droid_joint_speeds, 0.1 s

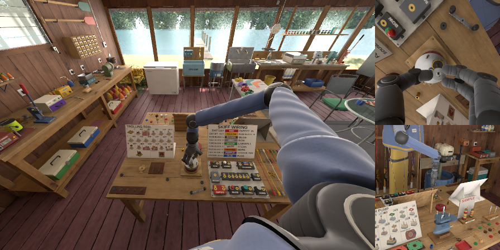R joints 86 47 -114 111 -66 -12 40, 646 -273 136, 0 0 -100, -38 92 0, 17, tips 0 -21 158, 15 18 159, -15 20 160. Torso joints 923. Base. Camera 137 -40 937, 72 -28 -63, -37 -93 0

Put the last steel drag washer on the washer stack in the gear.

[-0.16, -0.04, -0.02, -0.12, 0.12, -0.10, -0.09, 0.91, 0.000, 0.000, 0.000, 0.000, 0.000, 0.000, 0.000, 0.000, 0.000, 0.000, 0.000, 0.000, 0.00]
